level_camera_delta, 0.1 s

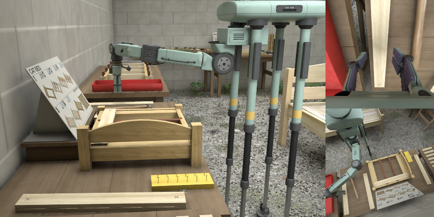R -278 388 1889, 0 100 0, 8 0 -100, 68. Base. Camera 489, 0 26 96, 100 1 0

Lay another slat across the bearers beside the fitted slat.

R498506500500500500500 B500500500
